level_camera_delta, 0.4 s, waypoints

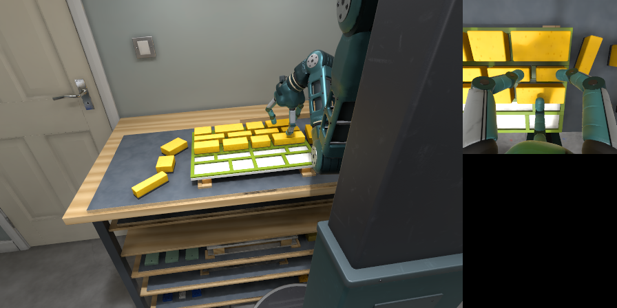R 167 418 806, -2 98 22, 91 11 -39, 63, tips 0 -39 152, 34 20 152, -36 21 153. Base. Camera 1404, -3 55 83, 100 5 0

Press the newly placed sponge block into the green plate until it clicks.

R499511505500500500501t500499501i500500500m500500500 B500500500
